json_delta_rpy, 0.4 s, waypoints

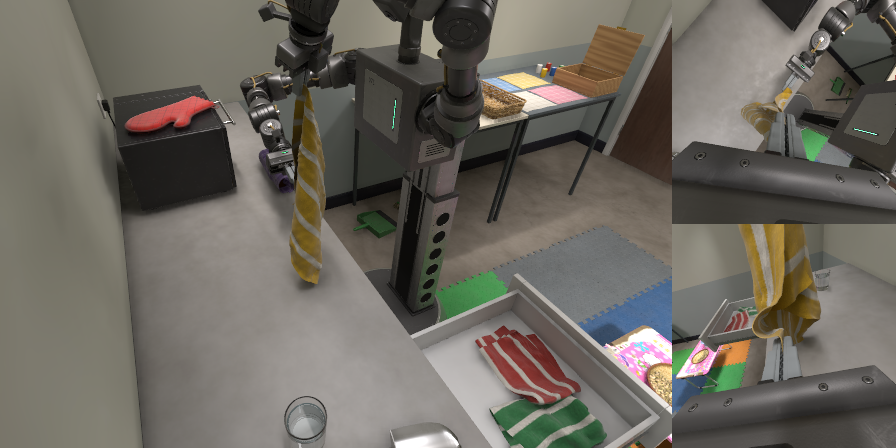R 456 98 1115, -2 94 -33, 100 2 0, 2. L 486 228 1440, -1 -44 -90, -90 -39 19, 2. Camera 780 1005 1739, -34 -70 -63, -90 44 0

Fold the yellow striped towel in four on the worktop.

{"right": {"position": {"x": -1.8, "y": -19.9, "z": 19.4}, "rotation": {"roll": -4.9, "pitch": -0.1, "yaw": -0.9}, "grip": 0.00}, "left": {"position": {"x": -3.6, "y": 12.1, "z": -7.0}, "rotation": {"roll": 1.1, "pitch": 6.8, "yaw": 15.0}}}
